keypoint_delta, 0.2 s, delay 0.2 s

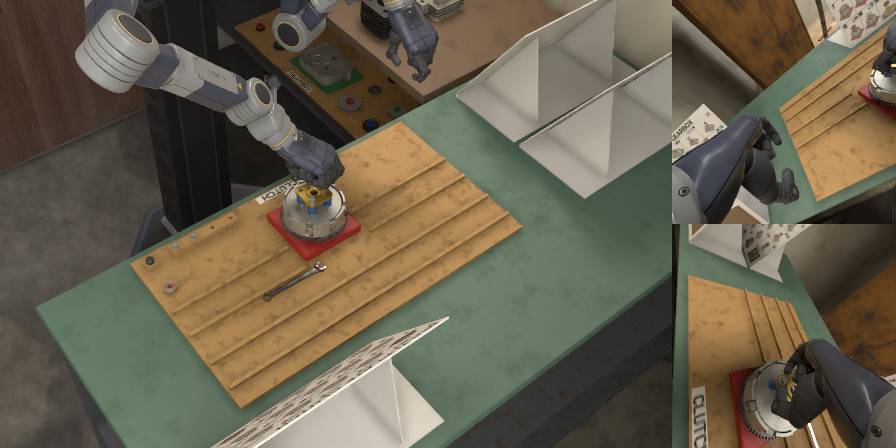R 2 1196 1115, 3 100 -1, 99 -3 -10, 9, tips 18 30 106, 18 64 108, 6 44 74, -10 40 66, -21 40 59. L 179 1101 1332, 0 100 0, -62 0 79, 24, tips 16 -20 106, 16 -74 108, 6 -44 74, -10 -40 66, -22 -39 59. Base. Camera 1303, 3 76 65, 100 -3 0

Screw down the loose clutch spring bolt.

R503500496500500486498499529t500500500i500500500m500500500r500500499l500500500 L500500500498500504503500496t500500500i500500500m500500500r500500500l500500500 B500500500
